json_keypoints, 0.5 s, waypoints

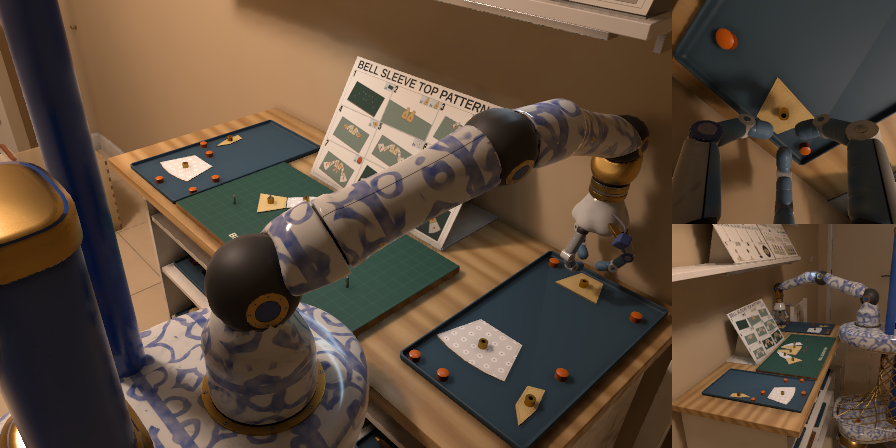R 685 -116 47, 0 -1 -100, -31 95 -1, 27, tips 0 -22 132, 19 11 132, -19 11 132. Base. Camera -213 -454 693, 55 63 -55, 75 -66 0
{"arm": {"points": [684.8, -114.9, 167.4, 692.3, -138.3, 47.5, 677.6, -93.3, 47.2], "thumb": [0.0, -21.6, 132.1], "index": [18.9, 10.8, 132.2], "middle": [-18.7, 10.9, 132.2]}, "base": [0.0, 0.0, 0.000]}

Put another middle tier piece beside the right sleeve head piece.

{"arm": {"points": [679.2, -121.8, 141.7, 686.9, -145.2, 21.9, 672.3, -100.3, 21.5], "thumb": [0.0, -21.5, 132.1], "index": [18.6, 10.3, 132.2], "middle": [-18.5, 10.4, 132.1]}}
